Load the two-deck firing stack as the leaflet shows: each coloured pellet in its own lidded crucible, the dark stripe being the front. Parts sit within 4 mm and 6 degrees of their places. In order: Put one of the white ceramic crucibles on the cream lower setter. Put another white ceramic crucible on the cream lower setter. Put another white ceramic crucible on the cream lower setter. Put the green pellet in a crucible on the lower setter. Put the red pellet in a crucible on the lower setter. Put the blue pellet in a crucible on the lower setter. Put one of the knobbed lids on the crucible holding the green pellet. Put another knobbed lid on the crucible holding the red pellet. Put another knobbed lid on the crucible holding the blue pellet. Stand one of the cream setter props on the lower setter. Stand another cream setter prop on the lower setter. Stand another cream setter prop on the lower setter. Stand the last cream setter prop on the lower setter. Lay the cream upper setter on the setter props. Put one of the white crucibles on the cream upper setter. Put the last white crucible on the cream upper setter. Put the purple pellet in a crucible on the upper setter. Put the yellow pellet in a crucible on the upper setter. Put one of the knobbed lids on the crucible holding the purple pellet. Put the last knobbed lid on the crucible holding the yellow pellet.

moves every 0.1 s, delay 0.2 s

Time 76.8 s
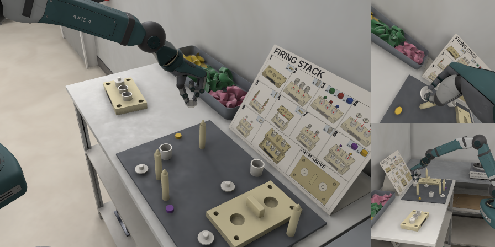C536 R503633468501600500594499534002t515532624i516555625m506544564e398551427

R460508542500490501500
R460508542500489500500
R460508542500489500500
R460508542501489500500
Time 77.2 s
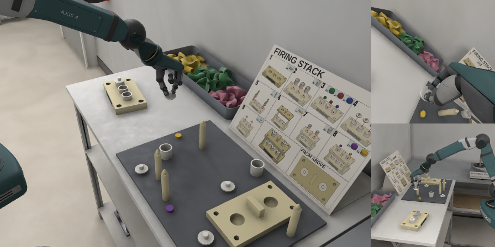C536 R485636486500600500587500549003t515532624i516555625m506545563e390548430

R460509542501489501500
R459509541500489501500
R459508541500488501500
R459508542500488500500
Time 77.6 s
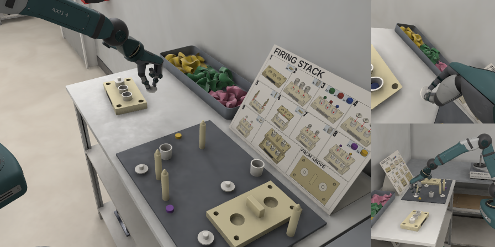C536 R469640503500600500578500562003t515532624i516555625m506545563e386548434

R459509542501488500500
R460510541501489500500
R462511538500490501500
R472515528500493501500
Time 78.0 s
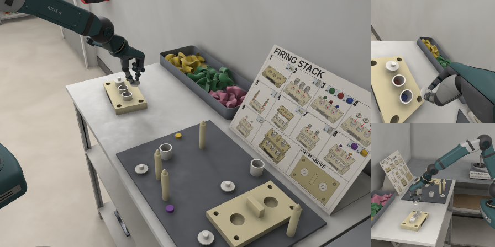C536 R453644519501600500567500575003t515532624i516555625m506545563e384548438

R484518517501496500500
R493513507501498500500
hold
hold
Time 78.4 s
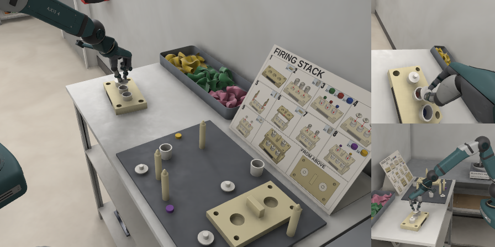C536 R444649528500600500560500580003t515532624i516555625m506545563e384550443

hold
R500505502
R500509502
R500510502
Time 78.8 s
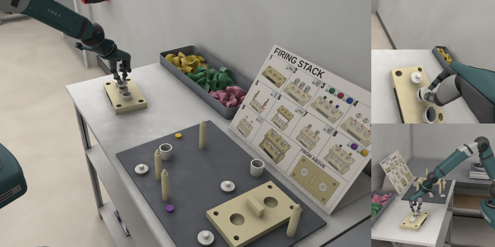C536 R443650529500600500559500581003t515532624i516555625m506545563e385550443

R500508500
R500505500
hold
R500500500
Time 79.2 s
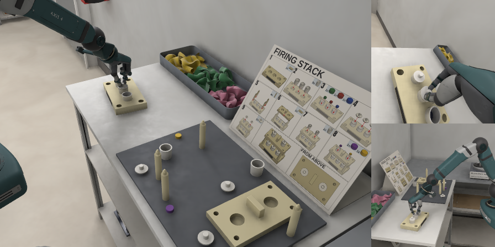C536 R443654529500600500559500581003t515532624i516555625m506545563e386551445

hold
Rt501507498i501494498
R500501500t500502500i500498500
Rt500499500i500501500
Rt500497500i500503500
R501500499t500495500i499505500
R502490495500501500500t500489499i499514499m500499505
R504480488500502500500t500493500m500499504
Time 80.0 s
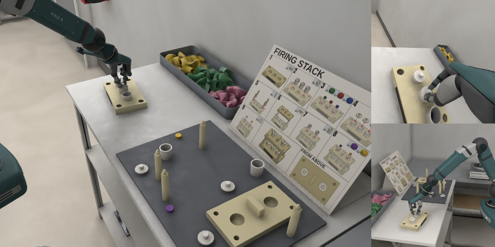C536 R443655529500600500559500581005t515531625i516557626m507545563e386551446

R508480472500505500500t500497500i500508500m500499508
R512487458500507500500
R515494450500509500500m500500506
R516500448500510500500t500501500m500499503
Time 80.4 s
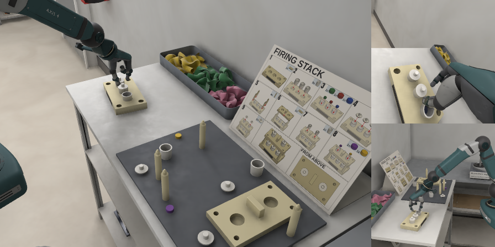C536 R444649524500600500562500578019t515523624i515570625m507544567e383549440

R517503447499511500500m500500502
R517504446499511500500m500500502
R516503446499512500500
R516503446499512500500
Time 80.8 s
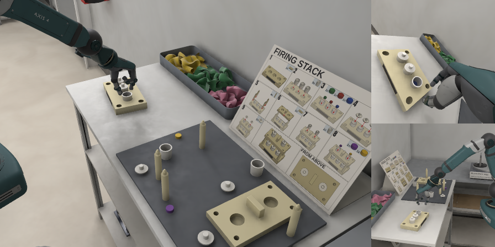C536 R450648503500600501572499569017t515524624i515570626m507543573e379545430

R516504445499513500500
R516504444499513500500
R516504444499514500500
R516504444499514500500
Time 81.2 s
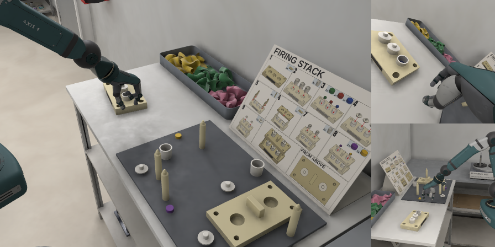C536 R456649482500600500583500556017t515524624i515570626m507543574e376544423

R516504444499514500500
R515504444499514500500
R515504443499515500500
R514504443500515500500
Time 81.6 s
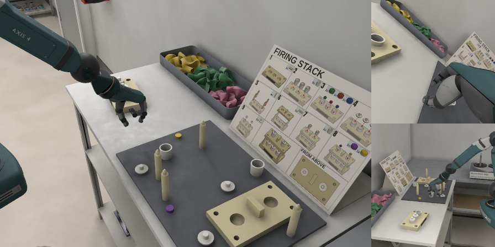C536 R461651461500600500592500538017t515524624i515570626m507543574e373543419

R514506444499515499500
R513509447499514499500
R509513459499510500500
R506515473499506500500
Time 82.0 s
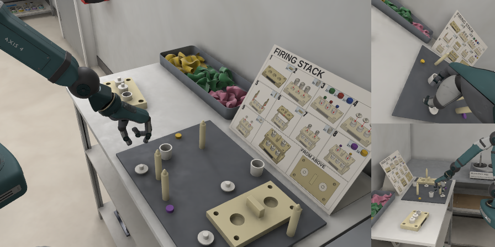C536 R467653440500600501598500518017t515524624i515570626m507543574e373543417

R503511486
hold
R500501497
hold
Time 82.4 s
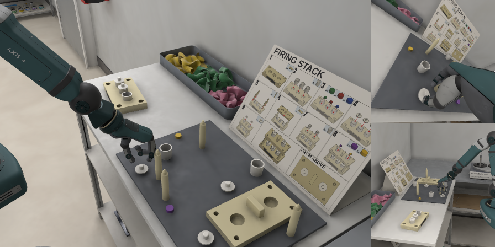C536 R469658428500600500600500508017t515524624i515570626m507543574e378544417

hold
hold
R500505500t500505500i500494500
R501510501
R501511501t500505500i500494500
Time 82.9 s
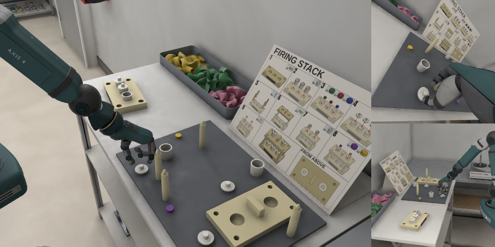C536 R469658428500600500600500508017t515524624i515570626m507543574e378544417

R500508500t500505500i500494500
R499504500t500504500i500494500
R500502500t500504500i501493500
Rt500504500i501493500
